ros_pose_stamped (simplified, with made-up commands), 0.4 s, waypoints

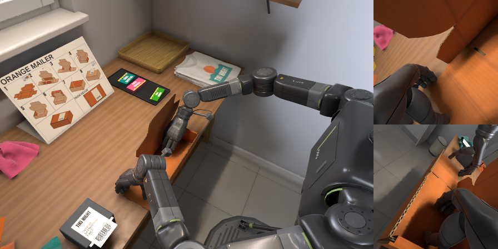R 549 -44 18, 9 1 -100, -1 100 1, 51, tips 15 16 124, 20 81 125, 4 83 125, -13 85 122, -26 81 111. L 561 223 24, -18 16 -97, -98 9 20, 72, tips 15 -4 124, 21 -93 125, 4 -90 125, -12 -90 122, -28 -92 108. Base. Camera 271 552 856, 25 -64 -73, -88 -47 10
right_pose: {position: {x: 0.5489, y: -0.0440, z: 0.0177}, orientation: {x: -0.006, y: 0.999, z: 0.003, w: 0.044}}
right_gripper: {position: 0.0509}
right_thumb: {thumb_x: 0.0147, thumb_y: 0.0162, thumb_z: 0.1241}
right_index: {index_x: 0.0204, index_y: 0.0812, index_z: 0.1251}
right_middle: {middle_x: 0.0042, middle_y: 0.0831, middle_z: 0.1253}
right_ring: {ring_x: -0.0126, ring_y: 0.0852, ring_z: 0.1216}
right_little: {little_x: -0.0263, little_y: 0.0811, little_z: 0.1112}
left_pose: {position: {x: 0.5614, y: 0.2233, z: 0.0242}, orientation: {x: 0.664, y: -0.738, z: -0.120, w: 0.016}}
left_gripper: {position: 0.0724}
left_thumb: {thumb_x: 0.0154, thumb_y: -0.0037, thumb_z: 0.1243}
left_index: {index_x: 0.0207, index_y: -0.0925, index_z: 0.1252}
left_middle: {middle_x: 0.0039, middle_y: -0.0897, middle_z: 0.1253}
left_ring: {ring_x: -0.0124, ring_y: -0.0899, ring_z: 0.1220}
left_little: {little_x: -0.0280, little_y: -0.0919, little_z: 0.1078}
base: {forward: 0.0000, left: 0.0000, turn_left: 0.000}

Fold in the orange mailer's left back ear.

right_pose: {position: {x: 0.5356, y: -0.0452, z: 0.0144}, orientation: {x: -0.021, y: 0.999, z: 0.001, w: 0.044}}
right_gripper: {position: 0.0667}
right_thumb: {thumb_x: 0.0147, thumb_y: 0.0063, thumb_z: 0.1241}
right_index: {index_x: 0.0213, index_y: 0.0882, index_z: 0.1251}
right_middle: {middle_x: 0.0042, middle_y: 0.0855, middle_z: 0.1250}
right_ring: {ring_x: -0.0121, ring_y: 0.0864, ring_z: 0.1216}
right_little: {little_x: -0.0269, little_y: 0.0866, little_z: 0.1094}
left_pose: {position: {x: 0.5393, y: 0.2240, z: 0.0213}, orientation: {x: 0.674, y: -0.727, z: -0.126, w: 0.020}}
left_gripper: {position: 0.0702}
left_index: {index_x: 0.0216, index_y: -0.0880, index_z: 0.1261}
left_middle: {middle_x: 0.0039, middle_y: -0.0898, middle_z: 0.1250}
left_ring: {ring_x: -0.0124, ring_y: -0.0901, ring_z: 0.1220}
base: {forward: -0.0001, left: 0.0000, turn_left: 0.000}
